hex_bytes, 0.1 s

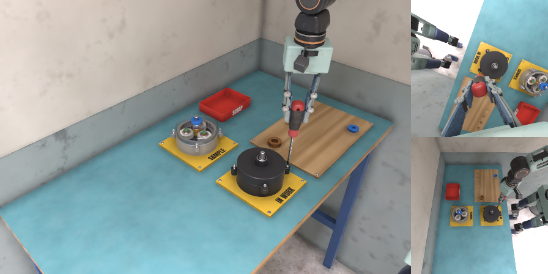R 218 485 739, 0 100 0, -99 0 11, 31. Base. Camera 1583, -1 60 80, 100 1 0

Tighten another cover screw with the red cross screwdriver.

8027FB8048017FE7B3FFF800800800
